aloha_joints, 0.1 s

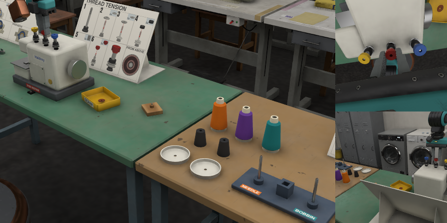R joints 28 -15 104 0 90 166, 454 -208 249, 0 0 -100, -24 -97 0, 23. Camera -930 -1293 819, 81 34 -47, 39 -92 0
[0.488, -0.254, 1.821, 0.001, 1.571, 2.897, 0.21]

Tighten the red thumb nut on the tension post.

[0.488, -0.254, 1.821, 0.001, 1.572, 2.599, 0.34]
